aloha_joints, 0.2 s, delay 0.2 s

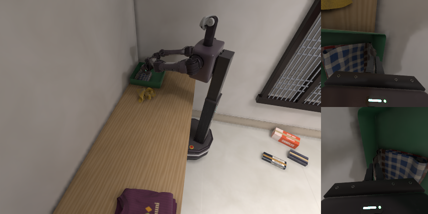R joints 53 18 -54 49 -29 -16 -33, 767 -92 111, 66 37 -65, -62 -22 -75, 7. L joints 73 3 -100 50 -44 -50 53, 717 48 111, 71 25 -66, 62 22 75, 4. Torso joints 783. Base. Camera -276 1265 1145, 36 -61 -70, -85 -52 2
[1.273, 0.048, -1.738, 0.870, -0.763, -0.867, 0.928, 0.04, 0.932, 0.317, -0.945, 0.847, -0.514, -0.280, -0.573, 0.06, 0.783, 0.000, 0.000, 0.000]

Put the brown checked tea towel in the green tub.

[1.223, 0.063, -1.717, 0.946, -0.802, -0.922, 0.973, 0.00, 0.845, 0.400, -0.942, 0.990, -0.526, -0.326, -0.537, 0.06, 0.783, 0.000, 0.000, 0.000]
